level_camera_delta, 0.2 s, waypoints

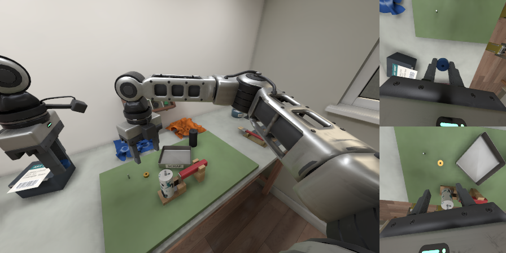R -136 281 305, 0 100 0, 60 0 80, 62. L -322 242 223, 0 100 0, 44 0 -90, 28. Base. Camera 1269, 0 51 86, 100 0 0

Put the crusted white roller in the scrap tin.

R551462460499500500500 L500500500500500500495 B500500500
